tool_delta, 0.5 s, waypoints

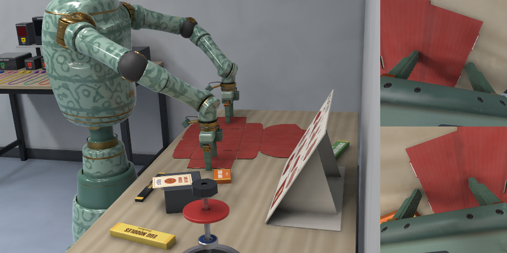R 28 669 1653, 2 100 8, 22 -8 97, 96. L 127 671 2141, -1 100 -6, 20 6 98, 96. Base. Camera 686, -2 31 95, 100 7 0

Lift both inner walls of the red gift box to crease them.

R500511498499500500500 L500488497502500500501 B500500500
